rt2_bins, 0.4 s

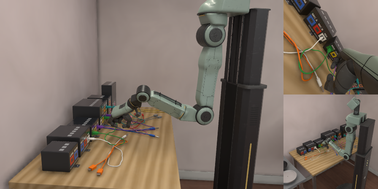R 524 -117 70, -7 -40 -91, 96 -29 5, 11, tips 22 35 128, 23 78 131, 8 53 89, -13 49 80. Base. Camera 646 1164 525, -18 -96 -20, -98 18 1

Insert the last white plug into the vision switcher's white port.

0 108 114 118 141 123 65 230 128 128 128 128 128 128 128 128 128 128 128 128 128 128 128
